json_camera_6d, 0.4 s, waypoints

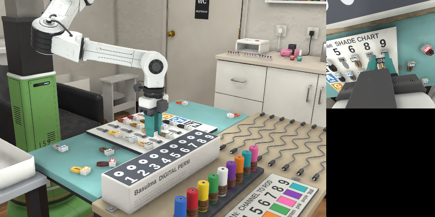R -32 76 1133, -2 95 31, -64 23 -74, 24. Base. Camera 494, 2 -95 -31
{"arm": {"position": [-0.032, 0.076, 1.133], "rotation": [0.769, 0.211, -0.604, -0.640, 0.225, -0.735], "gripper": 0.024}, "base": [0.000, 0.000, 0.000]}

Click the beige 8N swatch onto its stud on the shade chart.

{"arm": {"position": [-0.012, 0.089, 1.176], "rotation": [0.769, 0.211, -0.604, -0.639, 0.228, -0.735], "gripper": 0.001}, "base": [0.000, 0.000, 0.000]}
